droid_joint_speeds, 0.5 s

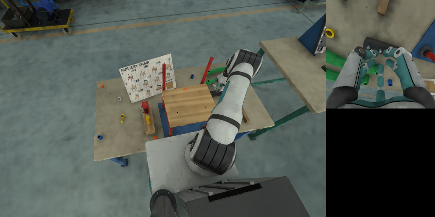R joints 39 74 62 0 44 -92, 577 -415 118, 0 0 -100, 60 80 0, 29, tips 0 -23 146, 22 -7 147, 13 18 146, -13 19 146, -21 -7 146. Torso joints 805. Base. Head -12 62. Camera 6 171 1033, 46 -10 -88, -21 -98 0

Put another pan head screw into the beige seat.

[0.00, 0.02, -0.02, 0.00, 0.00, 0.00, 0.81, 0.000, 0.000, 0.000, 0.000, 0.000, 0.000, 0.000, 0.000, 0.000, 0.000, 0.000, 0.000, -0.002, 0.000, -0.001, 0.000, 0.000, 0.000, 0.000, 0.00, 0.00]
